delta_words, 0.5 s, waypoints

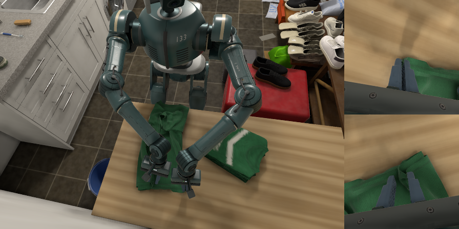R -149 868 170, -26 90 -35, -95 -17 25, 24. L -14 884 136, -5 96 -28, -100 -3 8, 3. Base. Camera 1738, -7 87 48, 100 8 0

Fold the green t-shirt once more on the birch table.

R left 46 up 48 away 25 tipaway 6 ccw 2 tipright 7 open 9 L right 0 tipaway 0 close 2 B500500500
